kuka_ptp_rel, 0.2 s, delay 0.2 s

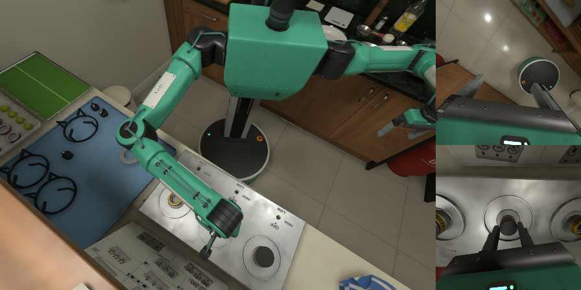R joints 77 28 -74 84 77 -99 70, 660 -140 115, -1 -1 -100, -28 -96 1, 40. L joints 103 105 -81 130 -79 108 -154, 312 505 245, 0 0 -100, 0 -100 0, 110. Torso joints 611. Base. Camera 726 -186 833, -46 4 -89, -6 100 7

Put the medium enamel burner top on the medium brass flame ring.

R: PTP_REL {A1 0.21, A2 0.07, A3 0.15, A4 0.11, A5 0.18, A6 -0.28, A7 0.03}
R: GRIP(54.4)
